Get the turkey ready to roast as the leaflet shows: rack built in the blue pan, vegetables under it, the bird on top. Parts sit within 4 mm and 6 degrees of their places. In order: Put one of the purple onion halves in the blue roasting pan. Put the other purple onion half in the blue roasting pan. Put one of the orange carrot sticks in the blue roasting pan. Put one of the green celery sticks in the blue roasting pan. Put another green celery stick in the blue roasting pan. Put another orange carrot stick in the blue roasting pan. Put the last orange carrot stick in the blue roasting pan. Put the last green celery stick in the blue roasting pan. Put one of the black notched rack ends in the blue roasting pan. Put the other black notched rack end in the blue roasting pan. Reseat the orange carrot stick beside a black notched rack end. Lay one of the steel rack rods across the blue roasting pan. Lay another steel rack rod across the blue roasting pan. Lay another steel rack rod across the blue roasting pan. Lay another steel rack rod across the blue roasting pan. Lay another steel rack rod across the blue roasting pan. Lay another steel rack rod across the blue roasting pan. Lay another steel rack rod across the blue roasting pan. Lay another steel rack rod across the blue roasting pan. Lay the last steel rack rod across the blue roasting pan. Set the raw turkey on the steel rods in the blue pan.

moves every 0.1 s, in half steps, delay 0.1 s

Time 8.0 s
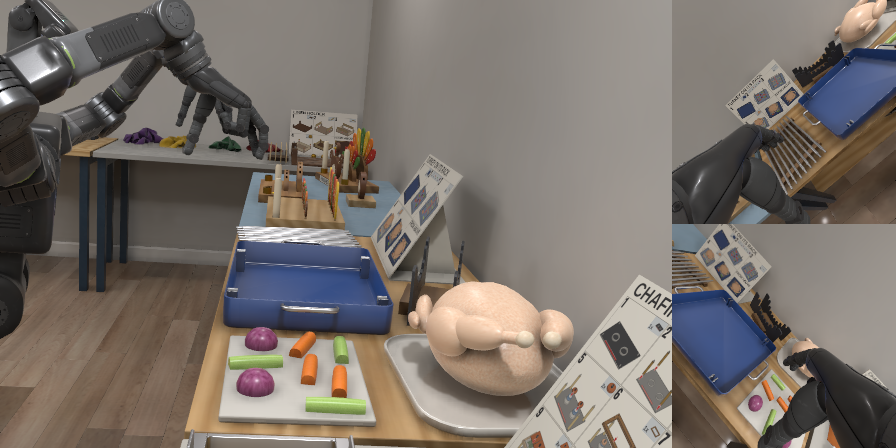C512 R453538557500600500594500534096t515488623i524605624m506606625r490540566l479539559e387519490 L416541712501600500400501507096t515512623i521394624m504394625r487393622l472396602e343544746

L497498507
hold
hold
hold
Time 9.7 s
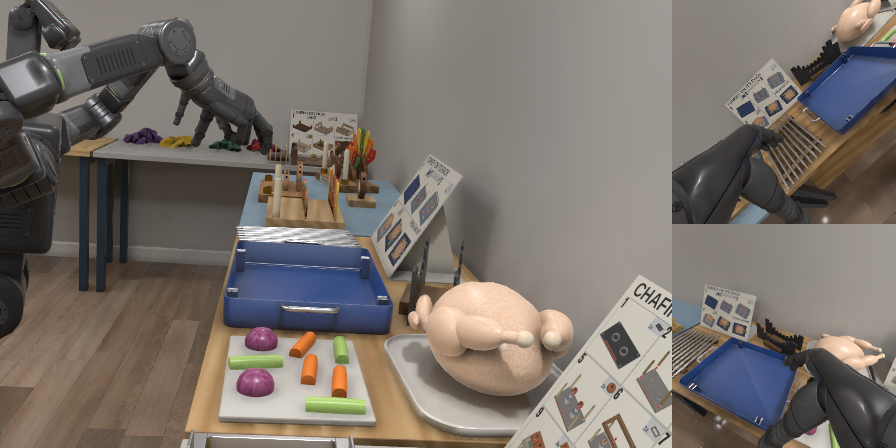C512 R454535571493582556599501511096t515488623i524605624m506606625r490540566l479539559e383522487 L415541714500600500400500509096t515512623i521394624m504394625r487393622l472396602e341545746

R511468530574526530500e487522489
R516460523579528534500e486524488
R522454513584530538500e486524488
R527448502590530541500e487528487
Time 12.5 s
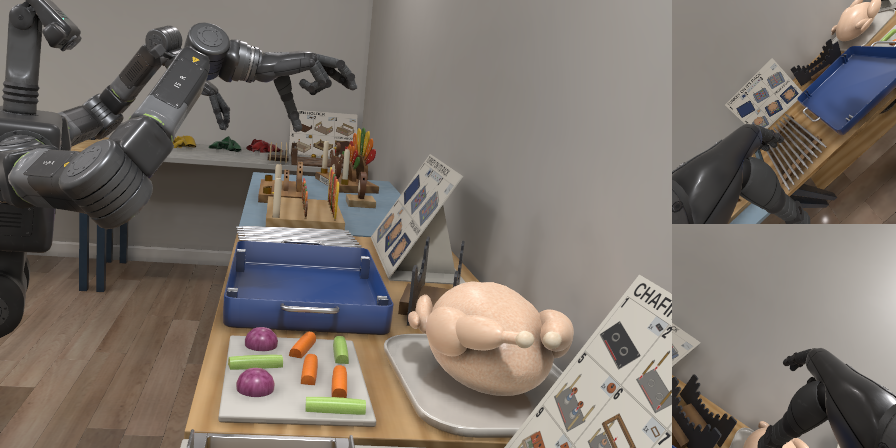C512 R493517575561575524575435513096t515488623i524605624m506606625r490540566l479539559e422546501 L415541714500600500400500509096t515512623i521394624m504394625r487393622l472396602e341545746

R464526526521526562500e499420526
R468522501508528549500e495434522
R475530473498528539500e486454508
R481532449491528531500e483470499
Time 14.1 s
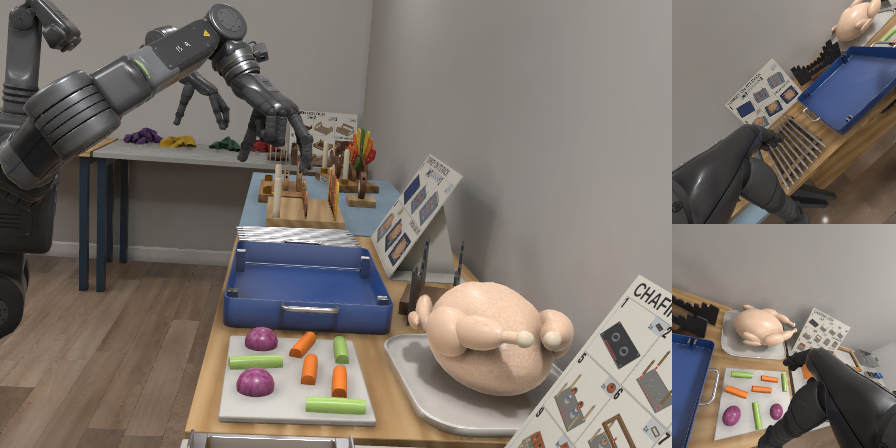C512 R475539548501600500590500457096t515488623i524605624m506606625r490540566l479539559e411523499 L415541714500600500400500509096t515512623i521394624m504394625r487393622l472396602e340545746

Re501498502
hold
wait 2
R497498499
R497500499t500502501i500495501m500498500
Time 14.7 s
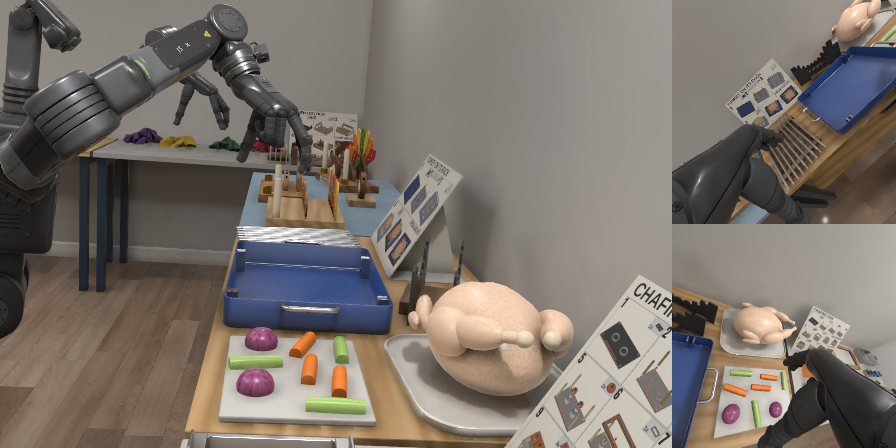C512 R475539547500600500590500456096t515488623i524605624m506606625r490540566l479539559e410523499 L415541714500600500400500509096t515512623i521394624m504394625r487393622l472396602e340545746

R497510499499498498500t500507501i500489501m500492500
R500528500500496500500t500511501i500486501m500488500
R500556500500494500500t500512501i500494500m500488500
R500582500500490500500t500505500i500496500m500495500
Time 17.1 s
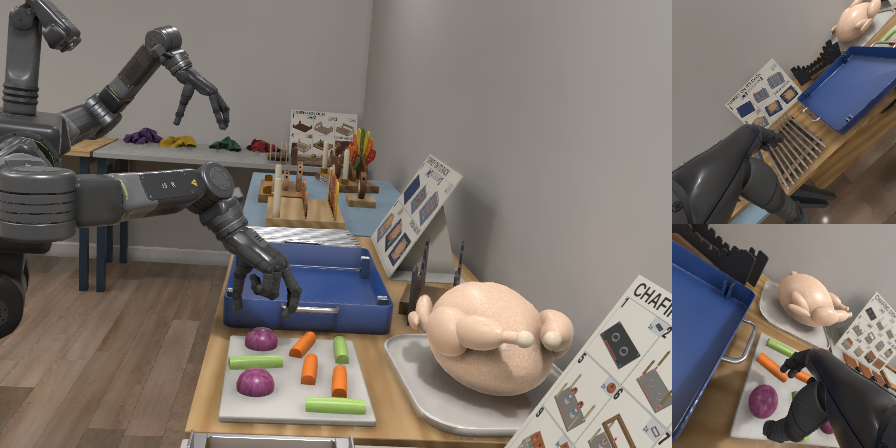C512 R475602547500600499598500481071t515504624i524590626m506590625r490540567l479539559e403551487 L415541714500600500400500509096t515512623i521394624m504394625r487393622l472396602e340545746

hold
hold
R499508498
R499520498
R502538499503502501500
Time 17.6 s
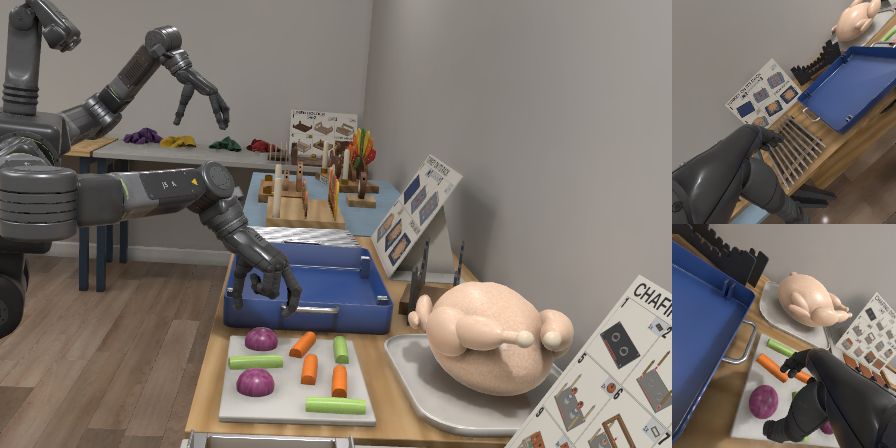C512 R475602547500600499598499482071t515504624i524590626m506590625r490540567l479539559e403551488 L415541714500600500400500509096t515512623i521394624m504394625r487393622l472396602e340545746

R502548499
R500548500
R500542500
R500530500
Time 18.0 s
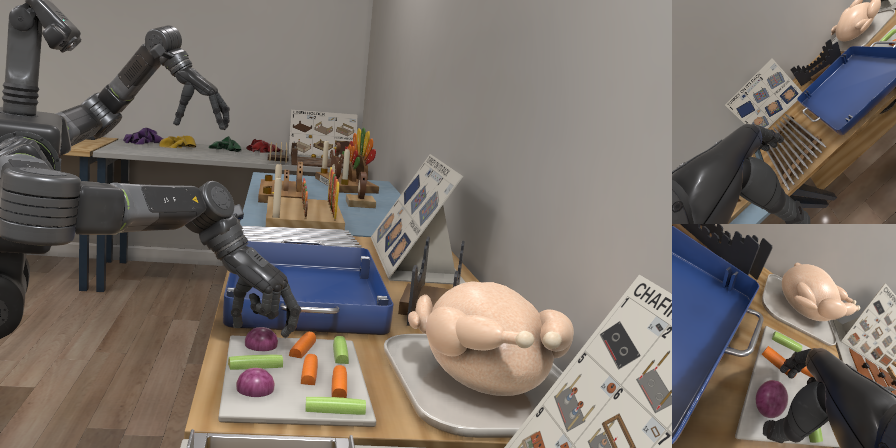C512 R475611547500600500598500481071t515504624i524590626m506590625r490540567l479539559e404552488 L415541714500600500400500509096t515512623i521394624m504394625r487393622l472396602e340545746

R500518500
R498508501
hold
hold
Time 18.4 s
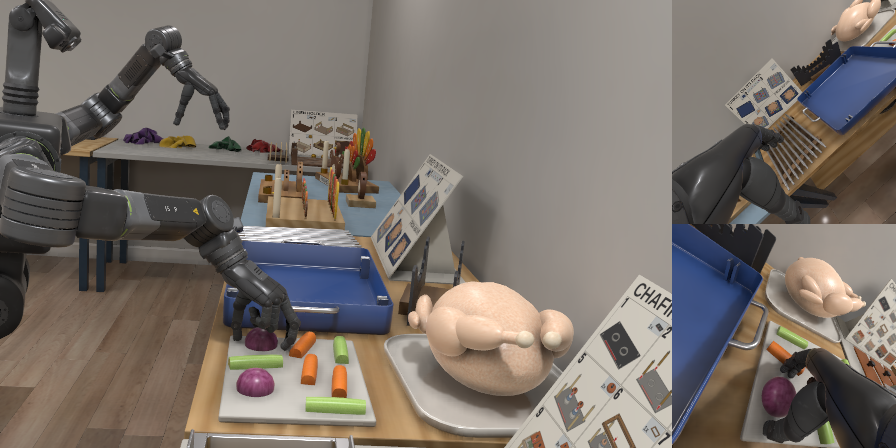C512 R475616547500600500598500481071t515504624i524590626m506590625r490540567l479539559e405552488 L415541714500600500400500509096t515512623i521394624m504394625r487393622l472396602e340545746

Rt500502500i500498500m501497500
R500500500t500508500i500492500m500491500
Rt500512500i500489500m500488500
Rt500511500i500489500m500488500
Rt500505500i500495500m500497500
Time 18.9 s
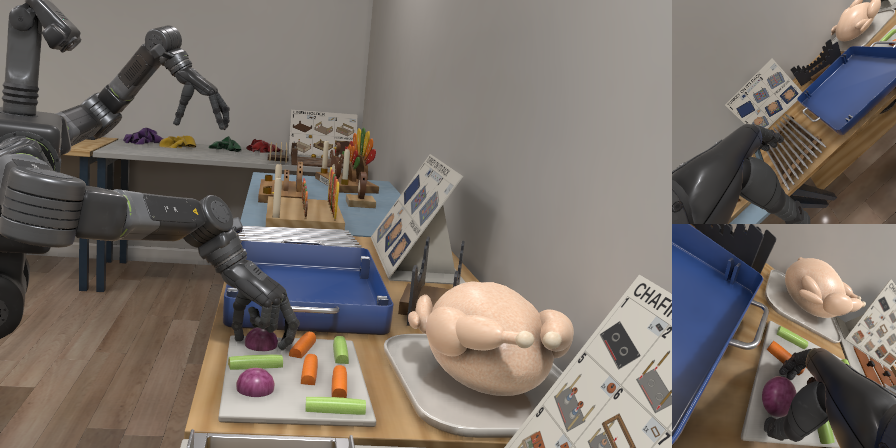C512 R475616547500600500598500481059t515509625i524583626m506584625r490540567l479539559e405552488 L415541714500600500400500509096t515512623i521394624m504394625r487393622l472396602e340545746

Rt500504500i500499500m500499500r500500499
Rt500510499i499498499m500497499r500500497l501500498
Rt501514498i499496499m500494498
Rm500494499r500500497l501500497
Rt501515498i500492500m500491499r500500497l501500497
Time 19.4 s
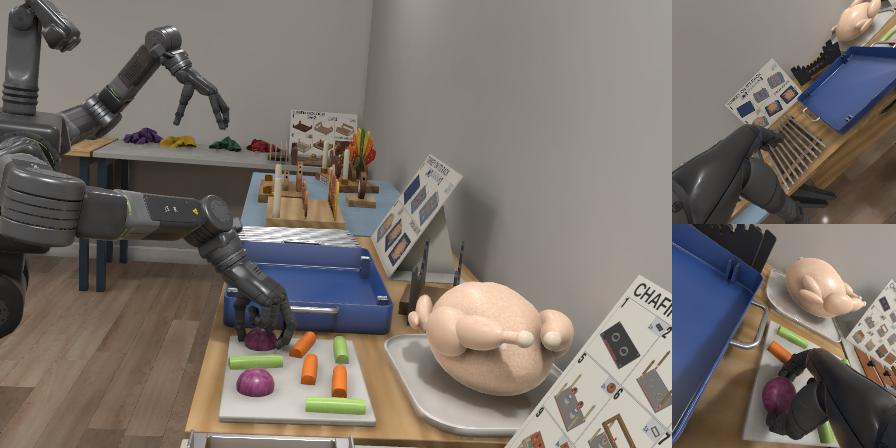C512 R475616547500600501598500481050t515514624i523579625m506580625r490540564l479539558e405553488 L415541714500600500400500509096t515512623i521394624m504394625r487393622l472396602e340545746

Rr500500497
Rr500500497l500500498
Rt500514498i499493499r500500497l500500498
hold
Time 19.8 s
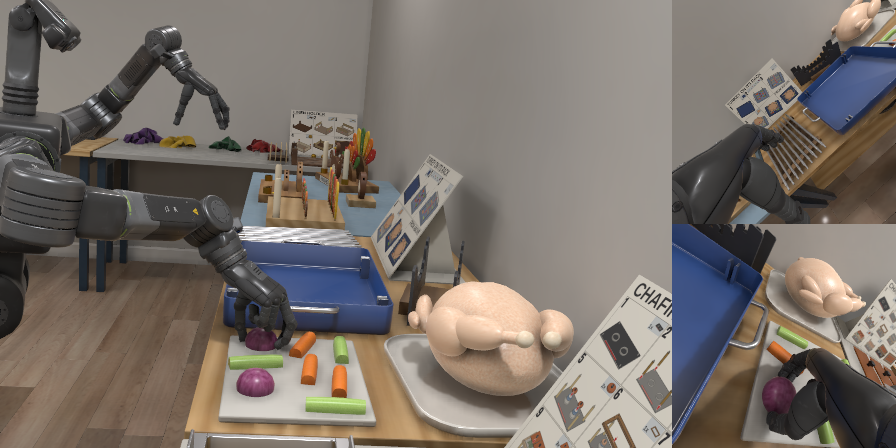C512 R475616547500600501598500481049t515514624i524578626m506579625r490540560l479539554e405553488 L415541714500600500400500509096t515512623i521394624m504394625r487393622l472396602e340545746

R500496500r500501497l500501498
R500488500
R500470500
R499448503500498500500
R503432512500496500500r499501499l500501499
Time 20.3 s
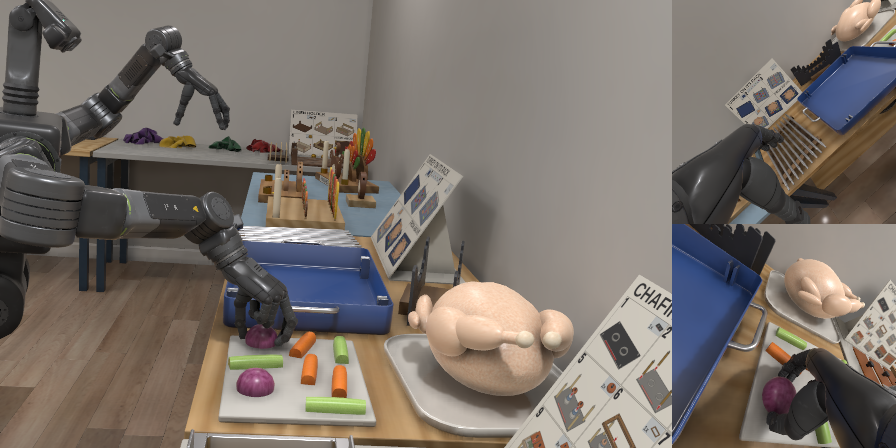C512 R475613547500600501598500481049t515514624i524578625m506579625r490541558l479540552e404553488 L415541714500600500400500509096t515512623i521394624m504394625r487393622l472396602e340545746

R510424532500494500500
R519432559500494500500e550468528
R527448584500492500500r500501499l500501499
R533470601500490500500
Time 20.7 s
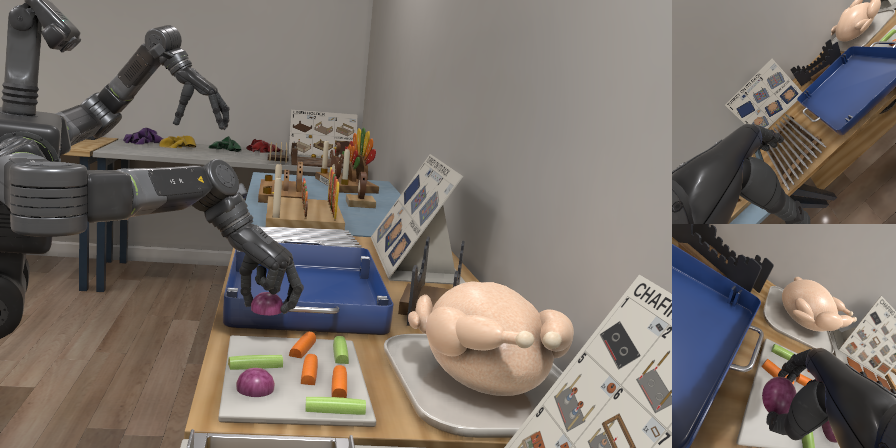C512 R477599553500600501599500484049t515514624i524578625m506579625r490541557l478541551e408549490 L415541714500600500400500509096t515512623i521394624m504394625r487393622l472396602e340545746

R537484608500490500500
R537494611500492500500
R535498612500492500500e574462591
R535498612500490500500
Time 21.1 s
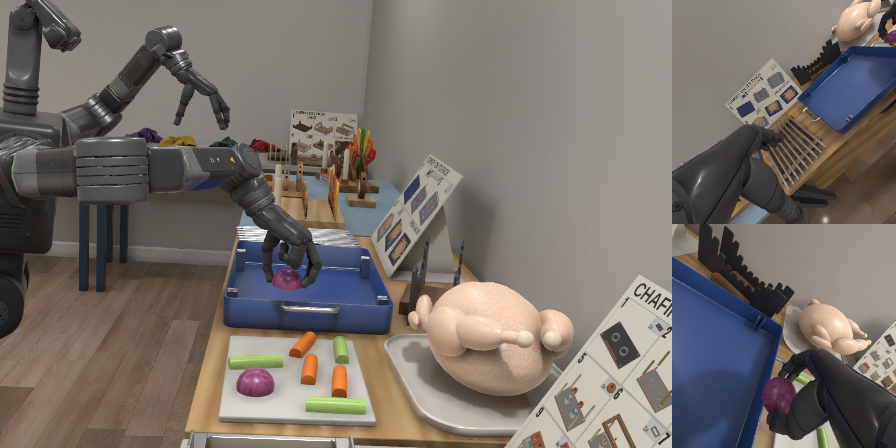C512 R484596575500600500600500491049t515514624i524578625m506579625r490542556l478542551e425540505 L415541714500600500400500509096t515512623i521394624m504394625r487393622l472396602e340545746

R536496609502490499500 L497498499
R536496609502492499500
R536498609501492497500
R535504608501490497500e539496600
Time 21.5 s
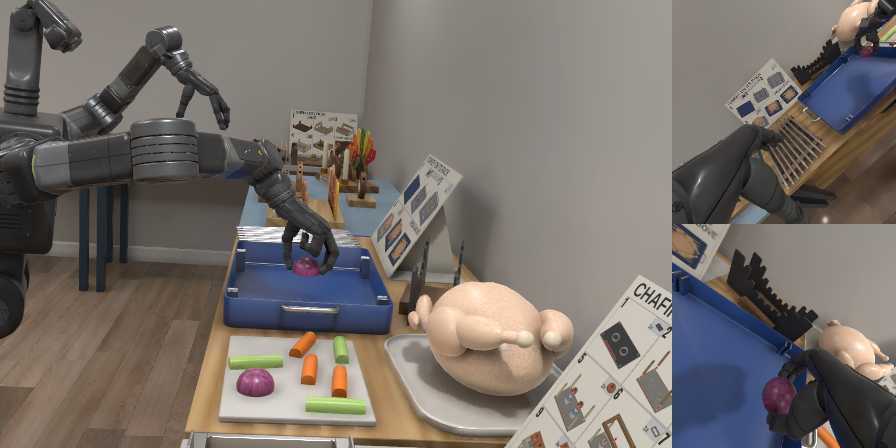C512 R492596598499600500600501497049t515514624i524578625m506579625r490542556l478542551e438536525 L415542715500600500400500509096t515512623i521394624m504394625r487393622l472396602e341545746

R532518602502490499500e533504597
R529534590502492499500
R527552579501492497500
R521554562501492497500
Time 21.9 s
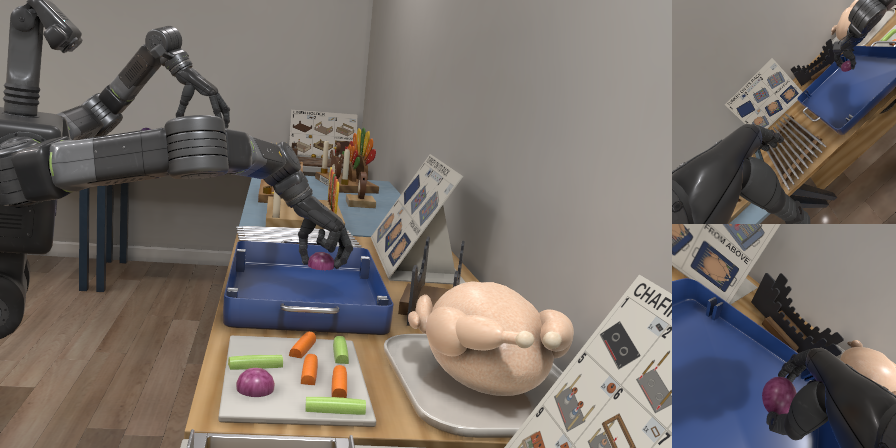C512 R499600619499600500600501503049t515514624i524578625m506579625r490542556l478542551e445537545 L415542715500600500400500509096t515512623i521394624m504394625r487393622l472396602e341545746

R513544541
R508524521
R503508505500498500500
hold
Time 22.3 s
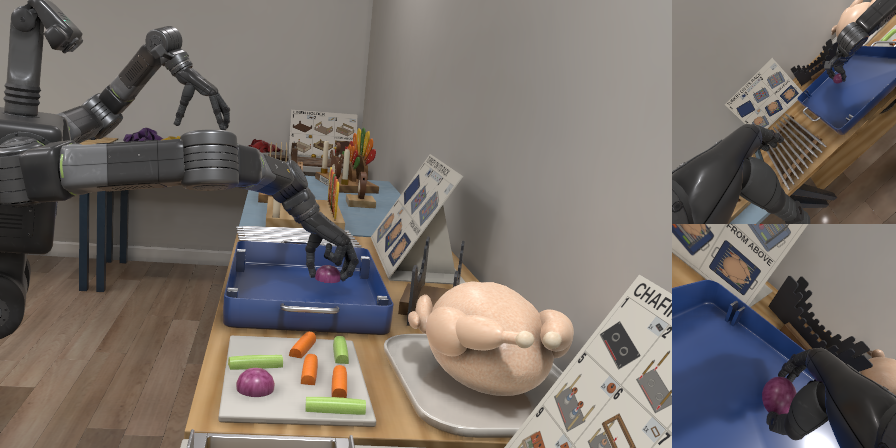C512 R502609630500600500600500507049t515514624i524578625m506579625r490542556l478542551e447543556 L415542715500600500400500509096t515512623i521394624m504394625r487393622l472396602e340545746

R500498496502500499500
hold
hold
hold
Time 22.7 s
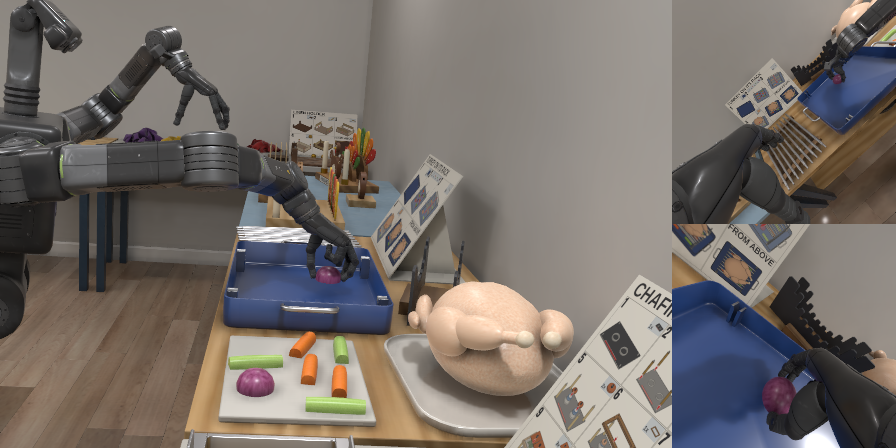C512 R503609630500600501600500508049t515514624i524578625m506579625r490542556l478542551e448543556 L415541715500600500400500509096t515512623i521394624m504394625r487393622l472396602e340545746

hold
hold
R499498494
hold
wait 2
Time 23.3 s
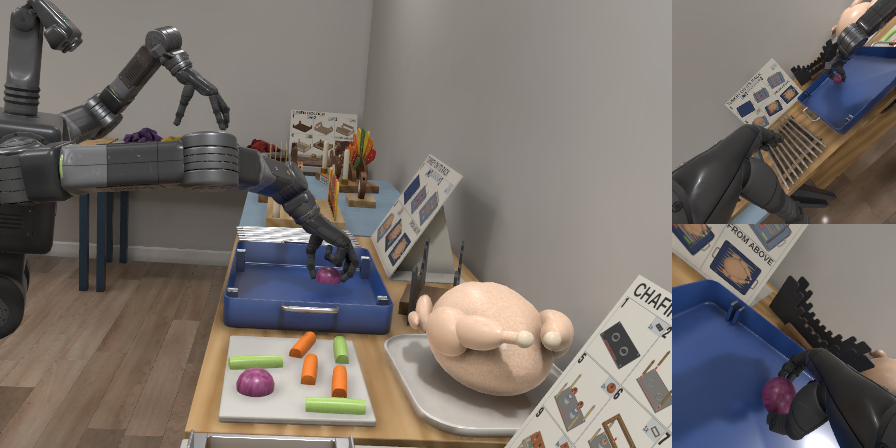C512 R503609629500600501600500507049t515514624i524578625m506579625r490542556l478542551e448543555 L415542715500600500400500509096t515512623i521394624m504394625r487393622l472396602e340545746

R499506498
R499516498
R499530498
R499532498e503510512
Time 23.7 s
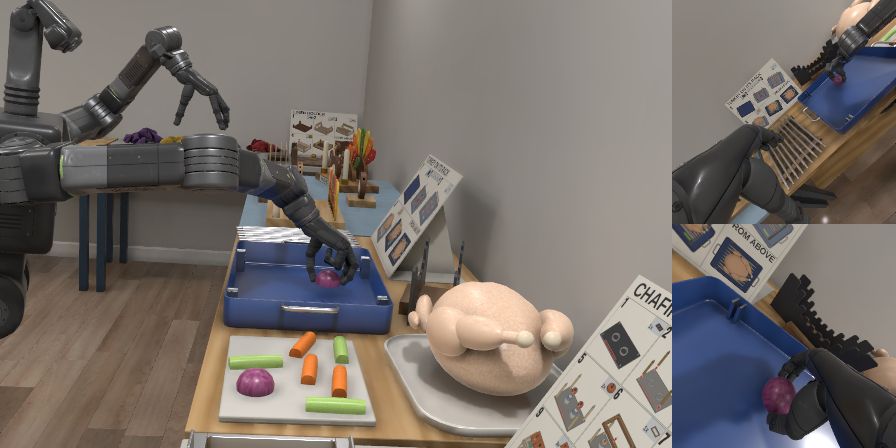C512 R503612629500600501600500508049t515514624i524578625m506579625r490542556l478542551e448544555 L415542715500600500400500509096t515512623i521394624m504394625r487393622l472396602e340545746

R499526498e502506511
R499514498t500511499i500495500m500494499r500501500e501506506
R498508497500500500500t500504500i500498500m500498500
R499500498t500499500i500501500m500501500r500499500
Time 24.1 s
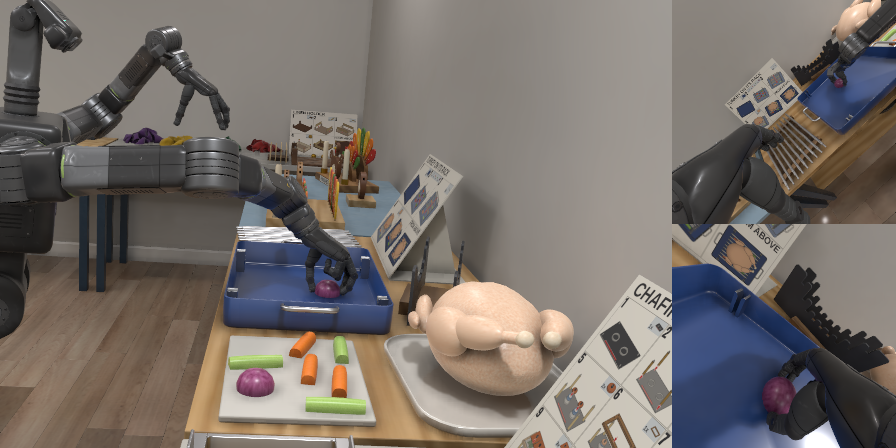C512 R503617630500600501600500507049t515514624i524578626m506579625r490543556l478542551e448546557 L415542715500600500400500509096t515512623i521394624m504394625r487393622l472396602e340545746

Rt500499500i500501500m500501500r500499500
Rt500499500i500502500m500502500
Rt500498500i500502500m500502500
Rt500495500i500506500m500506500r500500501l500499501
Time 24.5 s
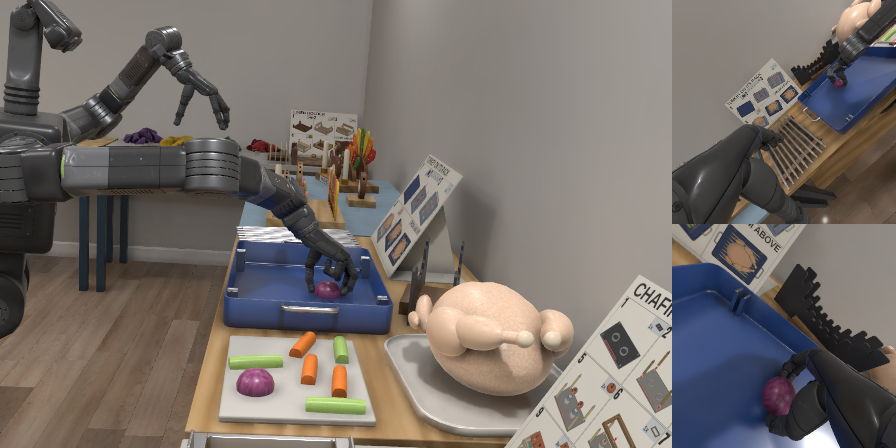C512 R503617630500600501600500507053t515512624i524580626m506581626r490542556l478542551e448546557 L415542715500600500400500509096t515512623i521394624m504394625r487393622l472396602e340545746

Rt500494500i500507500r500498503
Rt500496500i500505500r500499506l500499504
Rr500499504l501499503
Rt500498500i500502500m500503500r500500503l501499506
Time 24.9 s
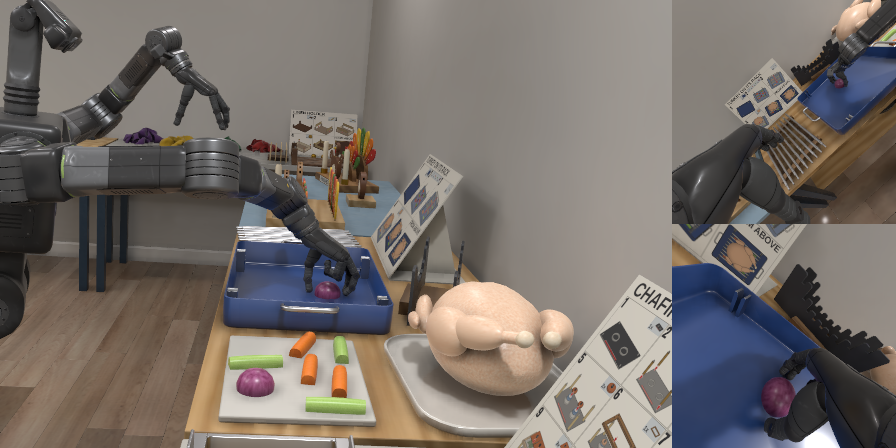C512 R503617630500600501600500507064t515507624i524586626m506586626r490540560l478540553e448546557 L415542715500600500400500509096t515512623i521394624m504394625r487393622l472396602e340545746

R498490497t500497500i500504500m500504500r500500502
R498480497t500497500r500500502l500499504
R499462498500498500500r500500502l500500502
R498444497500494500500r500500502
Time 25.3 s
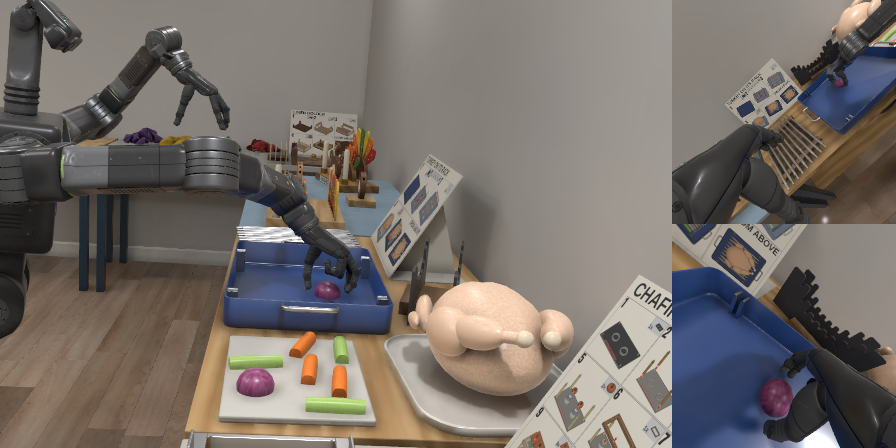C512 R503615630500600501600500508071t515504624i524590626m506590626r490540563l478539558e448545556 L415542715500600500400500509096t515512623i521394624m504394625r487393622l472396602e340545746

R497430483500486500500r500500502
R494424466500478500500r500500502
R488434442500472500500e481468423 Le501500502
R481448418500466500500
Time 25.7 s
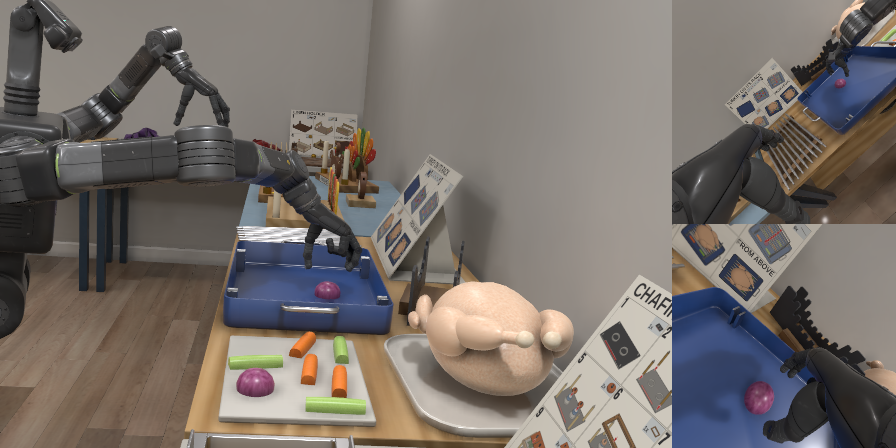C512 R502601626500600500598500519072t515503624i524590626m506590626r490540565l478539559e446540550 L415542715500600500400500509096t515512623i521394624m504394625r487393622l472396602e340545746

R477468400500464500500
R475484393500464500500
R478492390501464502500
R476496391499464503500
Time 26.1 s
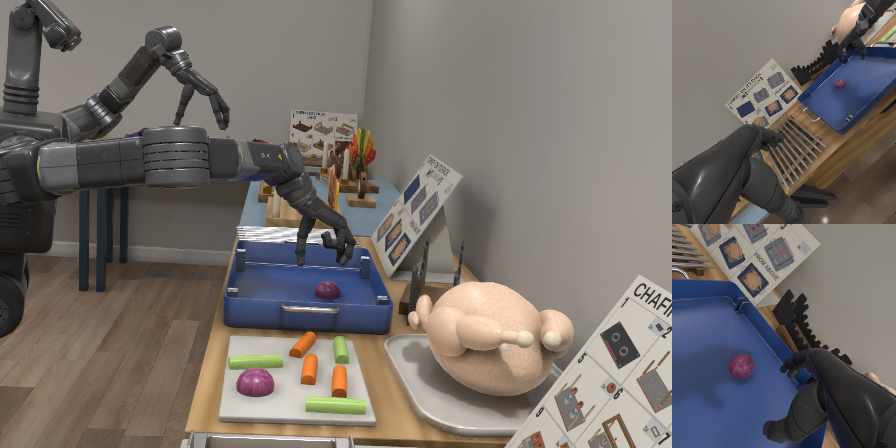C512 R497595606501600500590499543072t515503624i524590626m506590626r490540566l478539559e440538527 L415541714500600500400500509096t515512623i521394624m504394625r487393622l472396602e340545746

R475498389498462501500e439522406
R475498389500462500500e435522416
R475498389500464500500e435524423
R476500391500464500500
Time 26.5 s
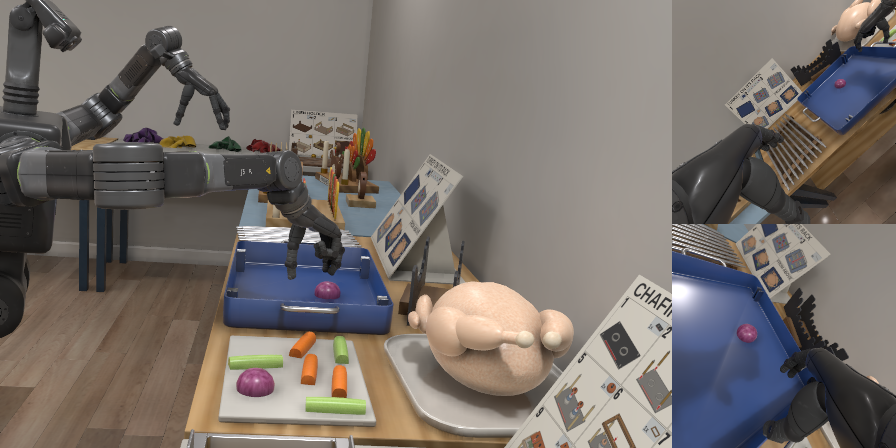C512 R493595583500600500576499565072t515503624i524590626m506590626r490540566l478539559e427543507 L415542714500600500400500509096t515512623i521394624m504394625r487393622l472396602e340545746

R475498389498462501500
R475500389498462501500
R476498391500464500500
R475498389500464500500
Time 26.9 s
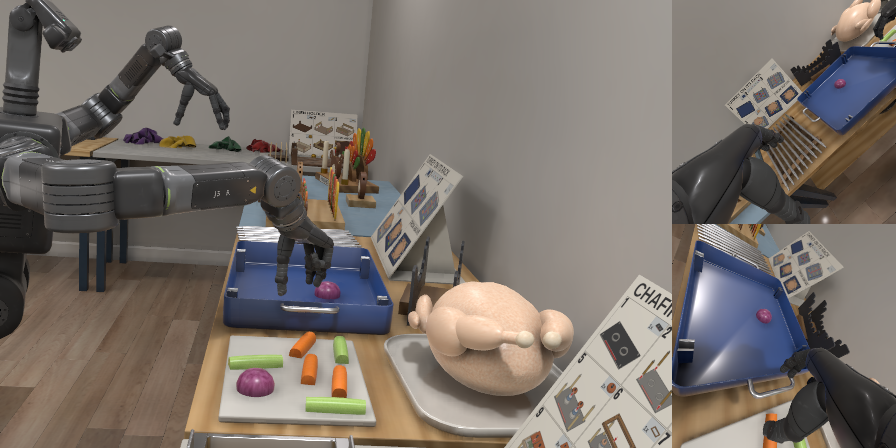C512 R488595560500600500557500582072t515503624i524590626m506590626r490540566l478539559e415549495 L415541714500600500400500509096t515512623i521394624m504394625r487393622l472396602e341545746

R476498391498462501500
R476498391498462501500
R476498391498462501500
R476500391498464501500
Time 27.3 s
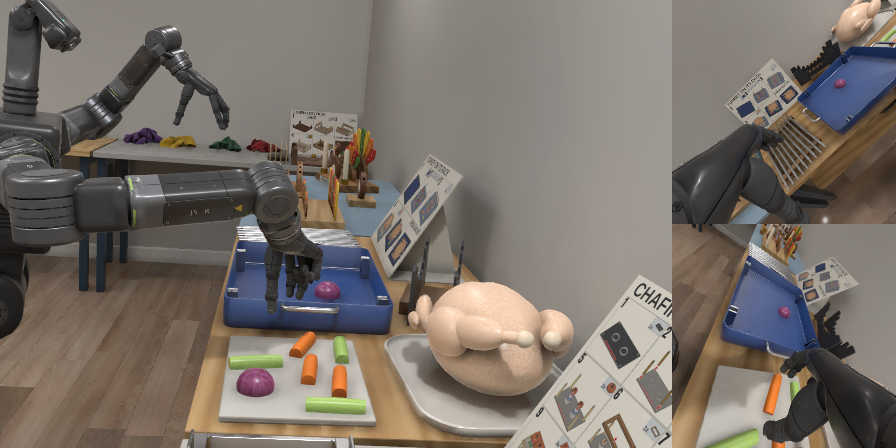C512 R483595537500600501534499594072t515503624i524590626m506590626r490540566l478539559e406552489 L415541714500600500400500509096t515512623i521394624m504394625r487393622l472396602e341545746

R478500394498464501500
R478504394498464501500
R479516403498464501500
R482526415498466501500
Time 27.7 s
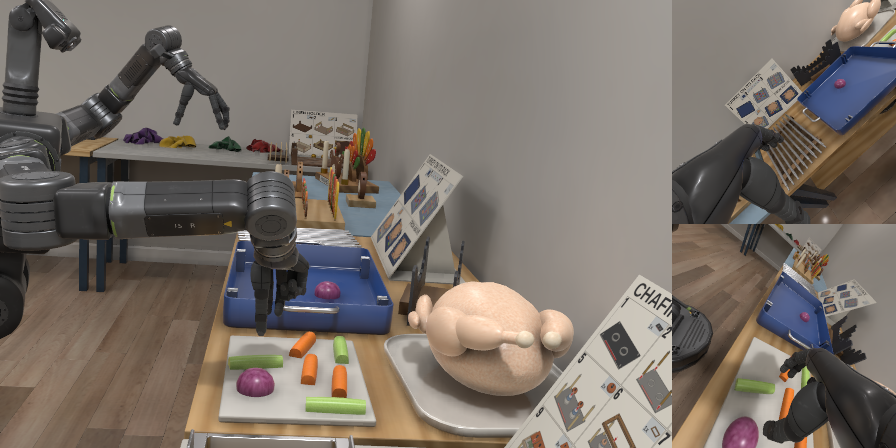C512 R478596515501600501509499600072t515503624i524590626m506590626r490540566l478539559e404553488 L415541714500600500400500509096t515512623i521394624m504394625r487393622l472396602e341545746

R486530443498476501500
R494524466497484499500
R496514486
hold
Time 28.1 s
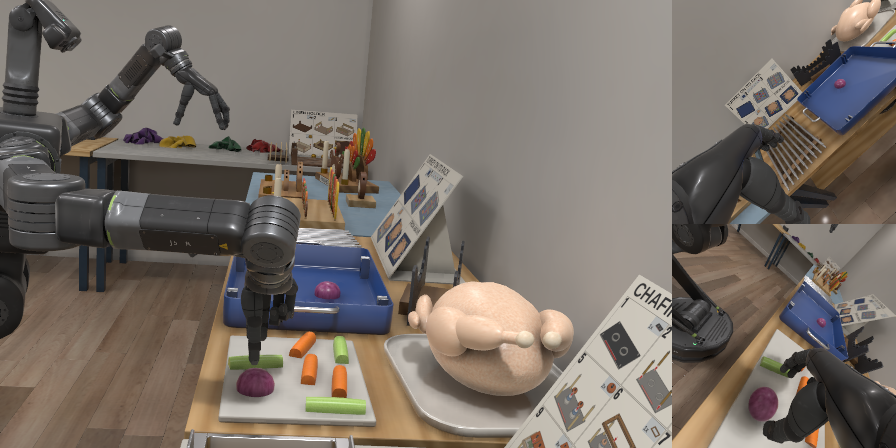C512 R476602504501600501493499600072t515503624i524590626m506590626r490540566l478539559e406554489 L415541714500600500400500509096t515512623i521394624m504394625r487393622l472396602e341545746

R498498501498500501500
hold
hold
R501508502
R502518503
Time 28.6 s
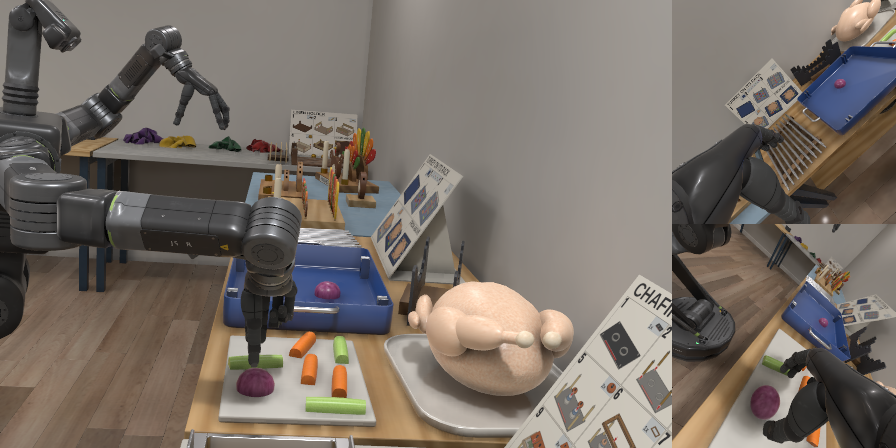C512 R476602504500600500493500600072t515503624i524590626m506590626r490540566l478539559e406554489 L415541714500600500400500509096t515512623i521394624m504394625r487393622l472396602e341545746

R502534503498500501500
R502544503
R501546502
R501540502
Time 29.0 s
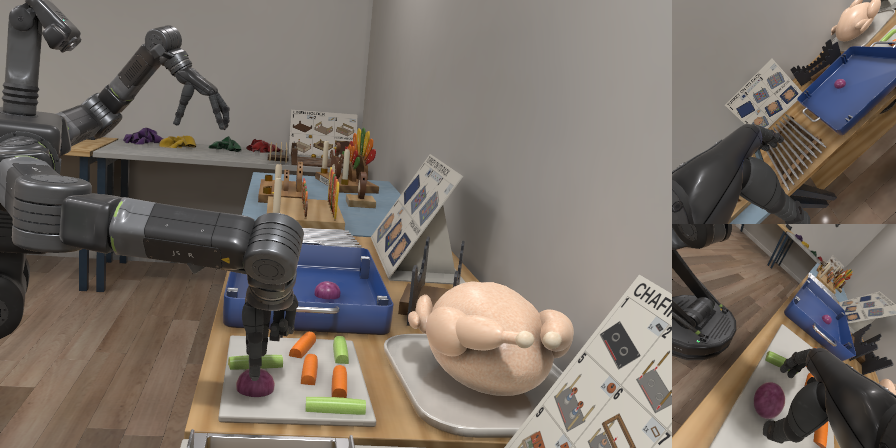C512 R477608504500600500493500600072t515503624i524590626m506590626r490540566l478539559e408555490 L415541714500600500400500509096t515512623i521394624m504394625r487393622l472396602e341545746

R499528503
R498518501
R498506501
hold
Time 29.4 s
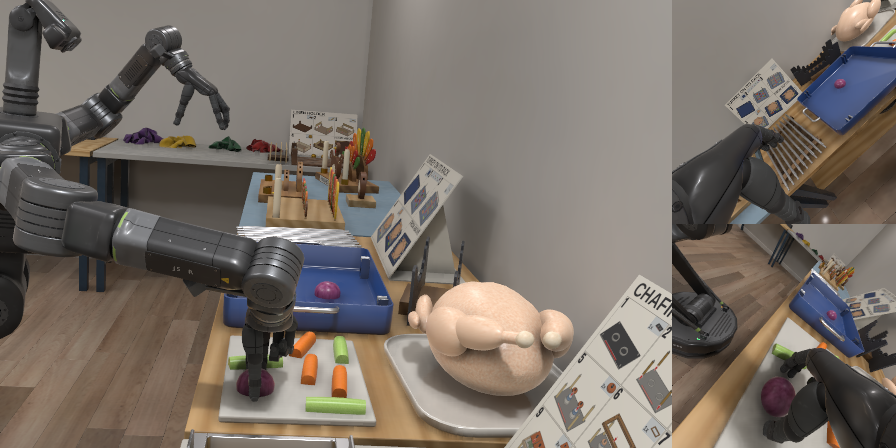C512 R477615504500600499493501600072t515503624i524590626m506590626r490540566l478539559e408556490 L415541714500600500400500509096t515512623i521394624m504394625r487393622l472396602e341545746

hold
Rt500503500i500498500m500497500
Rt500508500i500493500m500492500
Rt500512500i500489500m500488500
Rt500511500i500489500m500488500
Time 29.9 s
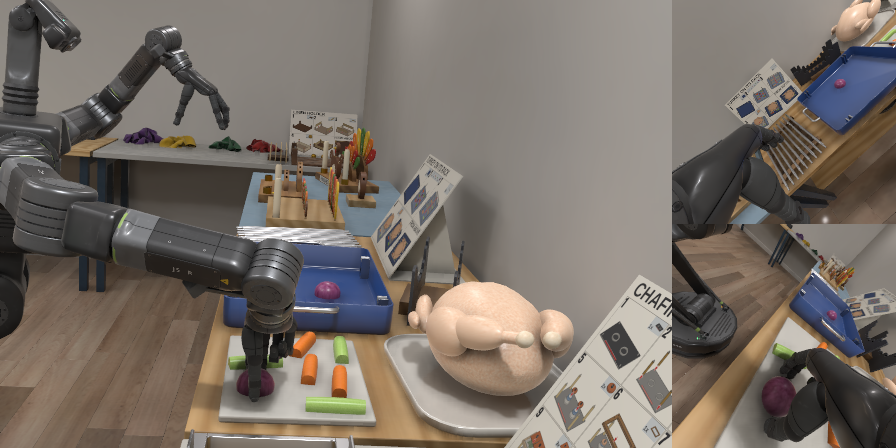C512 R477616504500600500493500600063t515508624i524586626m506586625r490540566l478539559e408556490 L415541714500600500400500509096t515512623i521394624m504394625r487393622l472396602e341545746

Rt500499500i500498500m500497500
Rt500504500i499500500m500498500r500500499
Rt501510499i499498499m500497499r500500497l501500498
Rt501515498i499495499m500494498
Rr500500497l501500497
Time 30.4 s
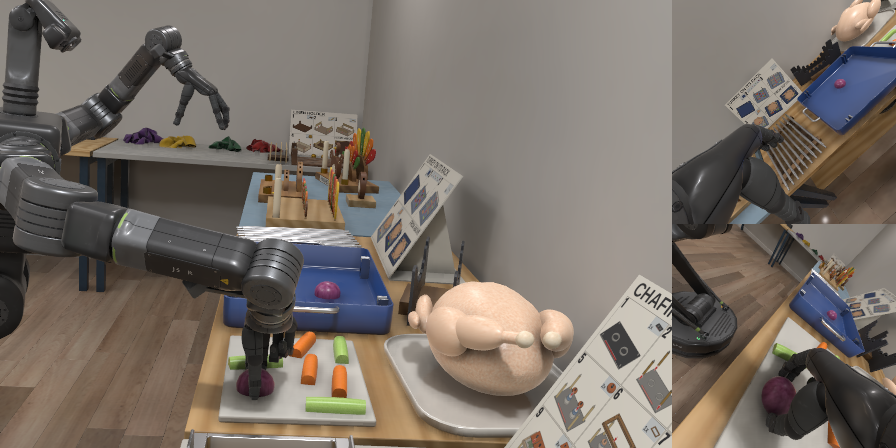C512 R477616504500600500493500600052t515513625i523581626m506581625r490540565l479539559e408556490 L415541714500600500400500509096t515512623i521394624m504394625r487393622l472396602e341545746

R498490501t500514498i500492499m500490498r500500497
R499478503i500491499l500500498
R499456503500502500500r500500497l500500498
R500440507500504500500i499493500r500500497l500500498
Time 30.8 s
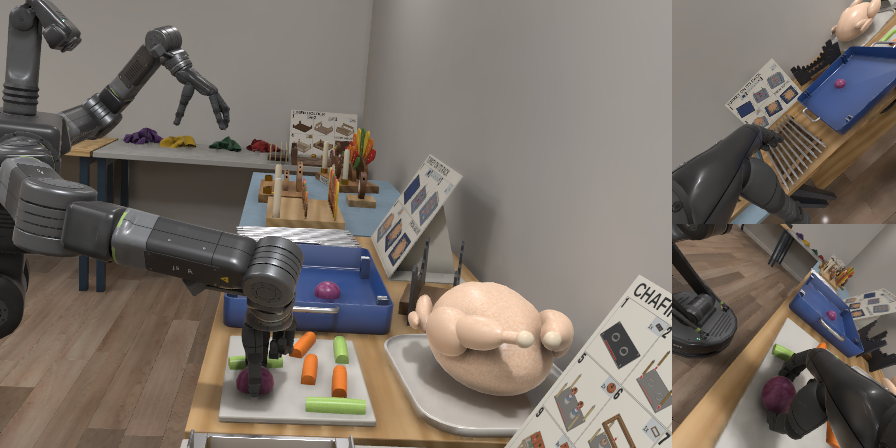C512 R477614504500600500493500600049t515515624i524579625m506579625r490540561l479540556e408556490 L415541714500600500400500509096t515512623i521394624m504394625r487393622l472396602e341545746

R498428524500510500500
R497426546500516500500m500492499r500501497l500501498
R498440574500522500500
R501456598500526500500
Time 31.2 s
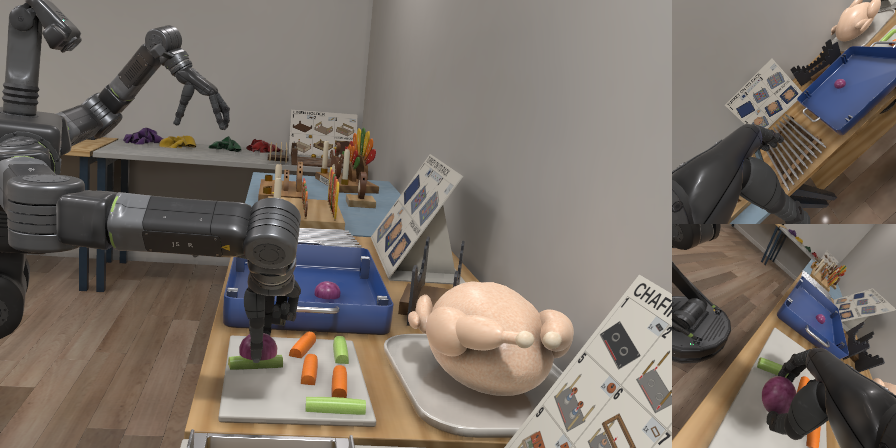C512 R477601509500600500499500600049t515515624i524579626m506579625r491540558l479540553e405554488 L415541714500600500400500509096t515512623i521394624m504394625r487393622l472396602e341545746

R501476609500526500500r499501499l500501499
R500488617500526500500
R500498619500526500500
R500498619502526499500r500502499l500501499
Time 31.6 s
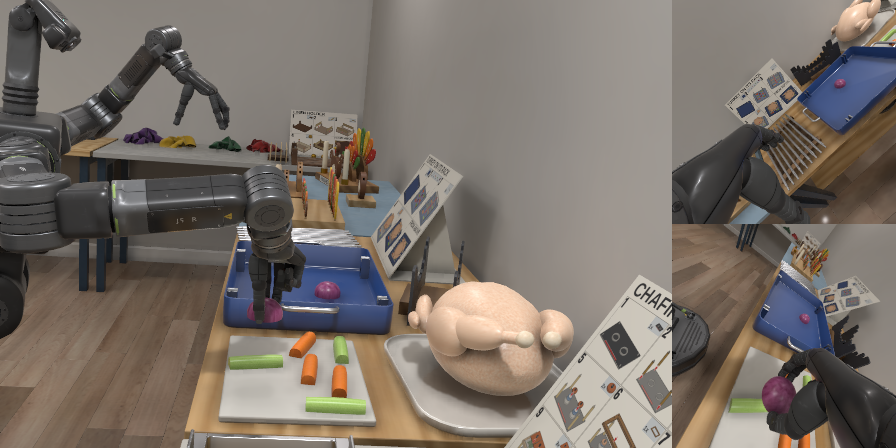C512 R477595530500600499518501598049t515515624i524579626m506579625r490541557l478541552e403554487 L415541714500600500400500509096t515512623i521394624m504394625r487393622l472396602e341545746

R500498619502526499500
R500498619503526501500e530490515
R500498619502526499500e538486521
R500498619502526499500e544484527
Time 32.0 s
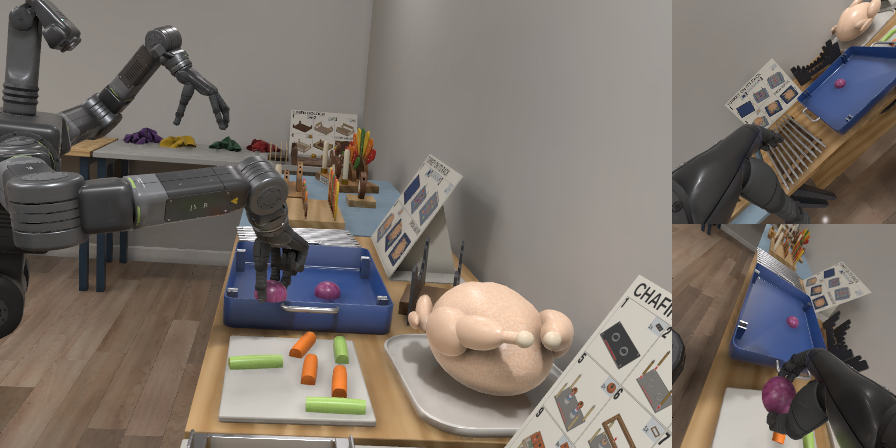C512 R477595554499600499536501593049t515515624i524579626m506579625r490543556l478542551e407553490 L415541714500600500400500509096t515512623i521394624m504394625r487393622l472396602e340545746

R500500617500526500500e552484536
R500498617500528500500
R499498618500528500500
R499498618502526499500
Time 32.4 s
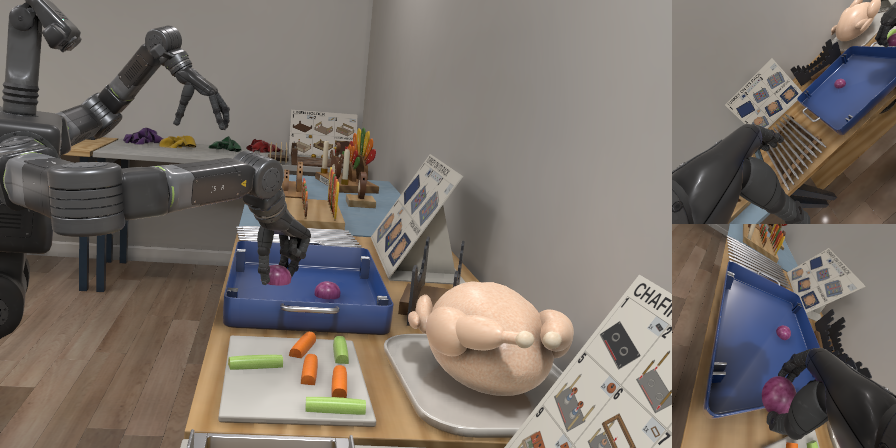C512 R478595579499600499552501585049t515515624i524579626m506579625r490543556l478542551e418550497 L415541714500600500400500509096t515512623i521394624m504394625r487393622l472396602e340545746

R500498619502526499500e567478572
R500500617502526499500e565472584
R499510610500526500500
R499524603502526499500
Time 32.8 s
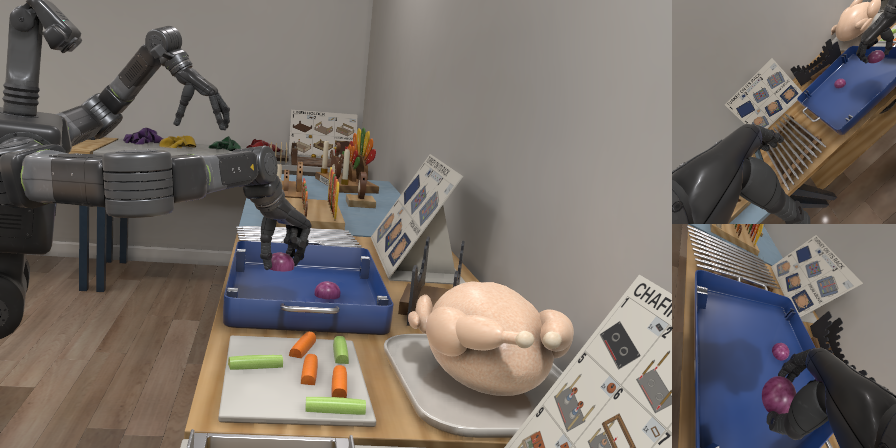C512 R478596603499600500567501574049t515515624i524579626m506579625r490543556l478542551e432545512 L415542714500600500400500509096t515512623i521394624m504394625r487393622l472396602e341545746

R498548590500526500500
R499556580502524499500
R499550557502520499500
R499532533502512499500e517510544
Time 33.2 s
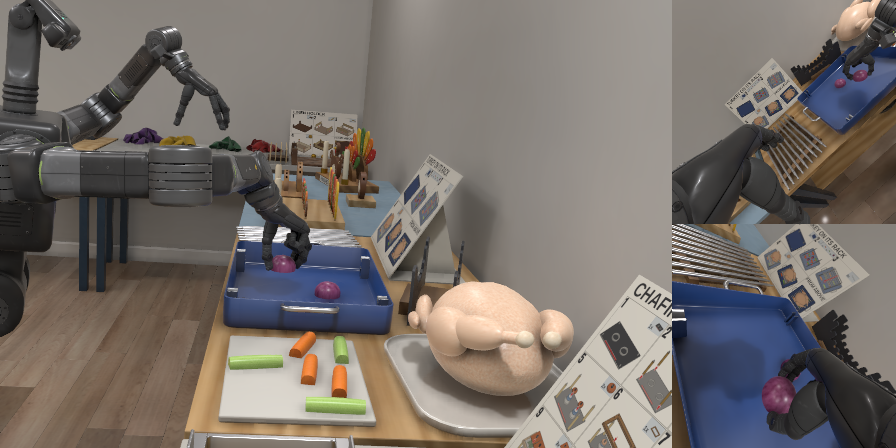C512 R478604623499600500579501561049t515515624i524579626m506579625r490543556l478542551e442546531 L415542715500600500400500509096t515512623i521394624m504394625r487393622l472396602e340544746

R497514514
R498504504500502500500
R499496498
hold
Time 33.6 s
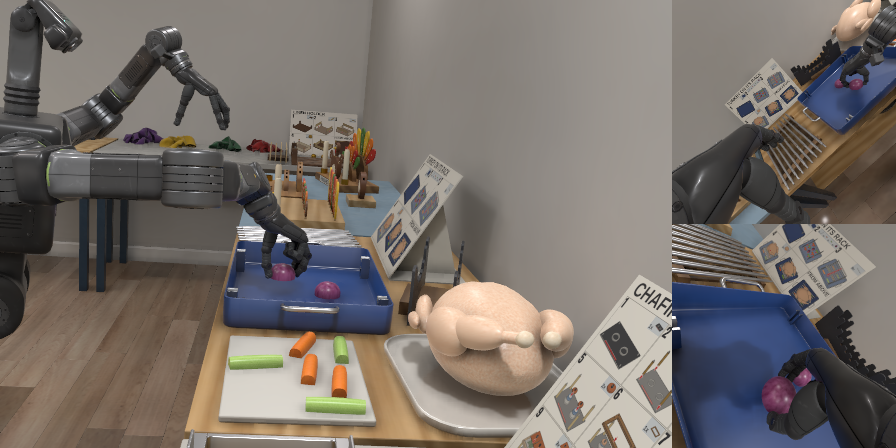C512 R478609628499600500582501557049t515515624i524579626m506579625r490543556l478542551e444547536 L415541715500600500400500509096t515512623i521394624m504394625r487393622l472396602e341545746

hold
R500504496501500497500
R500512496
R498522497
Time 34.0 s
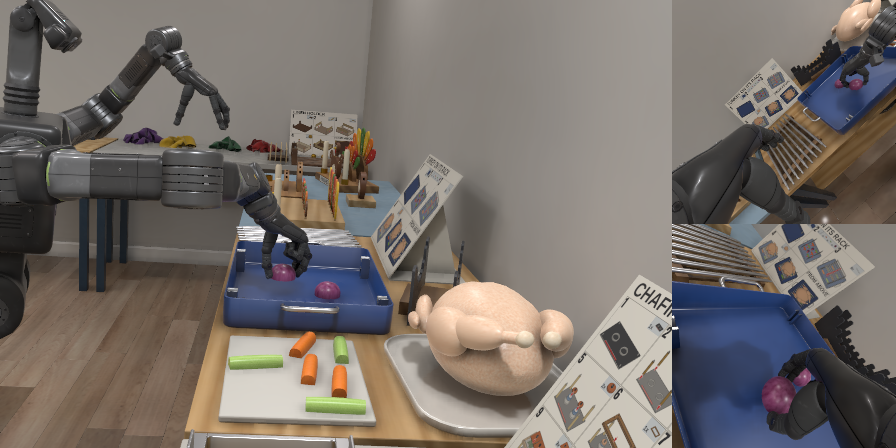C512 R478610628500600500583500556049t515515624i524579626m506579625r490543556l478542551e444548536 L415542715500600500400500509096t515512623i521394624m504394625r487393622l472396602e341545746

R499528498
R499528498
R500522496
R498514497
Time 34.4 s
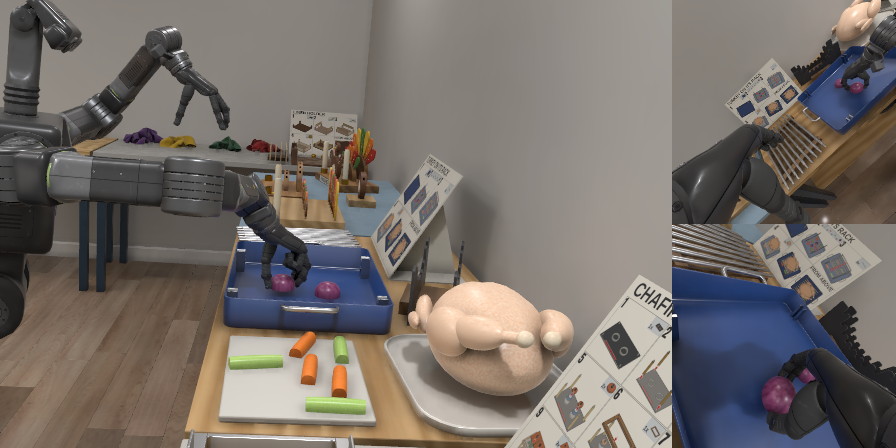C512 R478615627500600500583500556049t515515624i524579626m506579625r490543556l478542551e445551536 L415542715500600500400500509096t515512623i521394624m504394625r487393622l472396602e341545746

R498510497t500511499i500495500m500494499
Rt500504500i500498500m500498500
Rt500499500i500501500m500501500
Rt500499500m500501500
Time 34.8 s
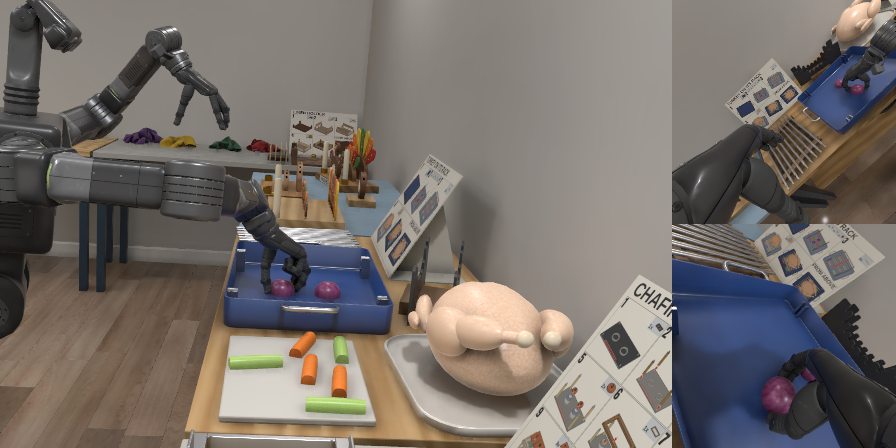C512 R478617627500600500583500556050t515514624i524579626m506580626r490543556l478542551e445552536 L415542715500600500400500509096t515512623i521394624m504394625r487393622l472396602e341545746

Rt500499500i500502500m500502500
Rt500498500i500503500m500502500
Rt500495500i500506500m500506500r500499501l500499501
Rt500494500r500499502l501498504
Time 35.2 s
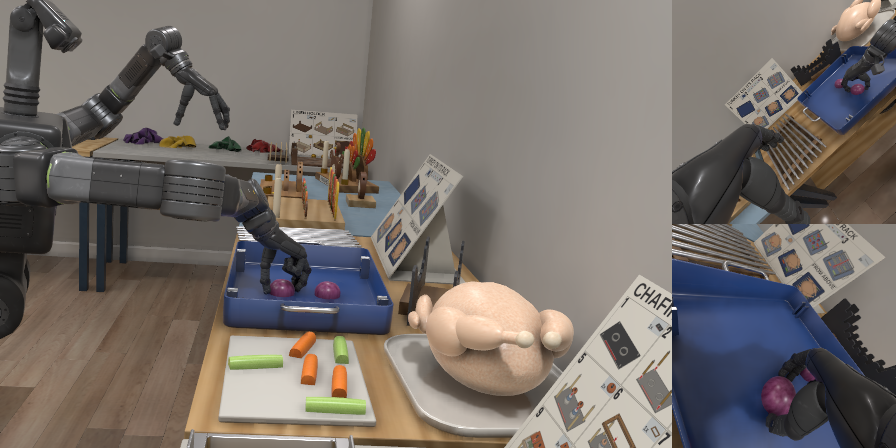C512 R478617627500600500583500556055t515512624i524582626m506582626r490543556l478542551e445552536 L415542715500600500400500509096t515512623i521394624m504394625r487393622l472396602e341545746

Rt500496500r500498506l500499503
Rr500499504l501498505
R499496498r500499506l500500503
R499490498r500499505l500500503
